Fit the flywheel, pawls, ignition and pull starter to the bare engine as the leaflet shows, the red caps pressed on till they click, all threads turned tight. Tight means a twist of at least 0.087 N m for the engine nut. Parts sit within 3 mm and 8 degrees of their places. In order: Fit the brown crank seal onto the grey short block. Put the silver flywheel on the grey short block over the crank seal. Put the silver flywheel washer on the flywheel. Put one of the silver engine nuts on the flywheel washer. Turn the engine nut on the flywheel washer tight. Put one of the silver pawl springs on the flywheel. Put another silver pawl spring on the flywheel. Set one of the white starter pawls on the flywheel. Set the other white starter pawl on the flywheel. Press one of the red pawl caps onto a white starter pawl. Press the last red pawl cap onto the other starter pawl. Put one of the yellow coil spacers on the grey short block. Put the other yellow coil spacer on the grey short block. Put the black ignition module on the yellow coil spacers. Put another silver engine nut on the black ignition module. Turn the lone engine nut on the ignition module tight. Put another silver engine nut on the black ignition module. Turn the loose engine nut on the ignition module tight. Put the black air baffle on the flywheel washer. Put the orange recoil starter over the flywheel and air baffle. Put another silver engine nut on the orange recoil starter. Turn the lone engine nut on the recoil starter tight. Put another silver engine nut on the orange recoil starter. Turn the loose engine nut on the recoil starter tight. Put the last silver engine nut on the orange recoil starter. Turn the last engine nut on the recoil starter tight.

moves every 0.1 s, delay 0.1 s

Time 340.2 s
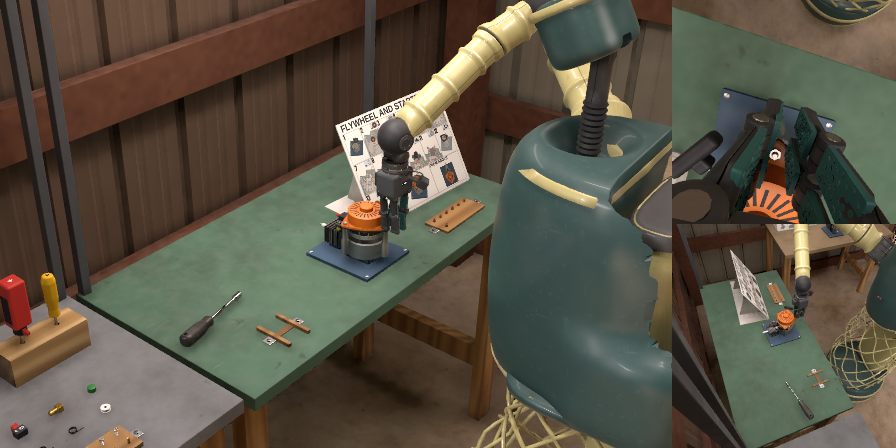C530 R536786746501600499438500422015e626665793

hold
hold
hold
hold
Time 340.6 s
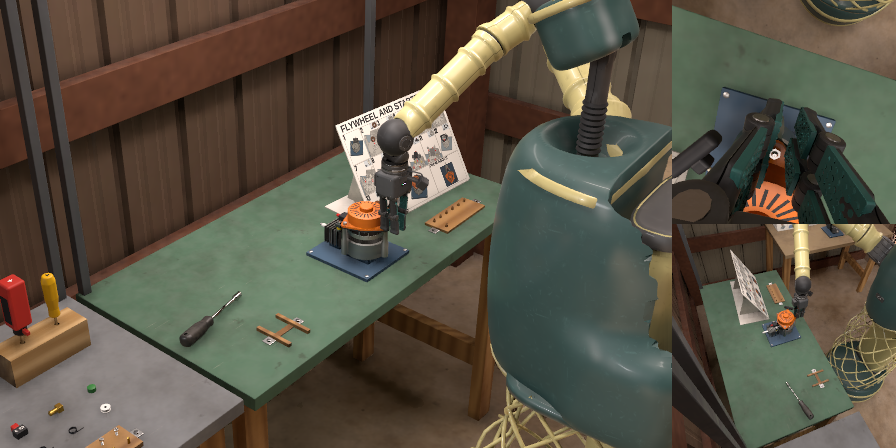C530 R536787745501600499438500422015e626665793

R501500500
hold
hold
hold
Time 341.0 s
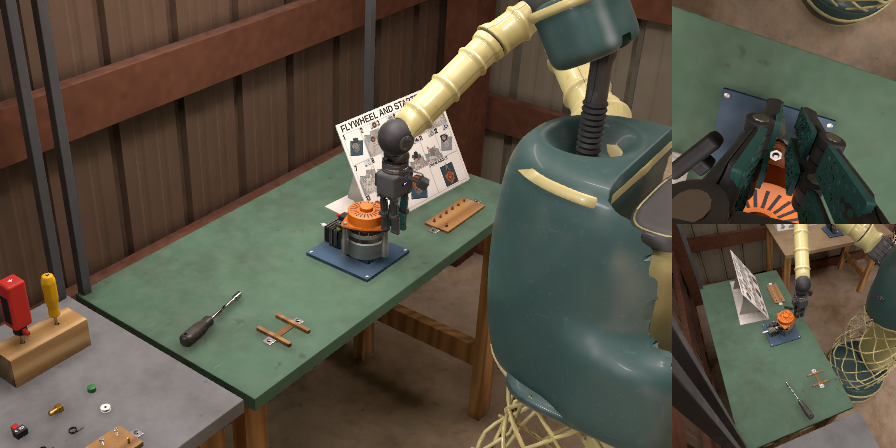C530 R536787746501600499438500422015e626665793

hold
R499500501500495500500
R499500502500490500500
R499500502500489500500
R500500502500490500500
